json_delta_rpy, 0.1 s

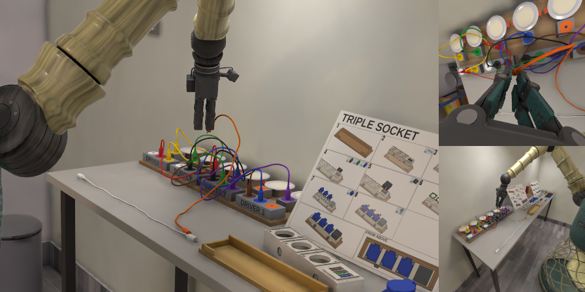R 791 -275 1038, 31 13 -94, -85 -41 -33, 12. Camera -924 -935 1422, 91 33 -24, 35 -94 4

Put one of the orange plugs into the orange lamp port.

{"arm": {"position": {"x": 0.9, "y": -19.2, "z": 1.3}, "rotation": {"roll": -3.0, "pitch": -0.2, "yaw": 2.5}, "grip": 0.00}}
